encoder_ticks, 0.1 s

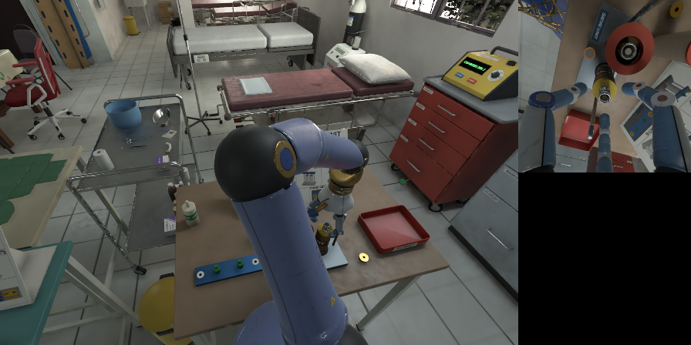R joints 141 -33 99 123 39 58 -58, 375 -157 169, -1 1 -100, 99 -10 -1, 59, tips 0 -38 147, 32 19 147, -33 19 147. Torso joints 581. Base. Camera 21 132 760, 71 -16 -69, -23 -97 0
3657,1675,3180,3453,2495,2710,1387,59,0,-38,147,32,19,147,-33,19,147,581,0,0,2048

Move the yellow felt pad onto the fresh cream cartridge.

3663,1667,3190,3460,2507,2697,1380,60,0,-38,147,33,19,147,-33,19,147,581,0,0,2048
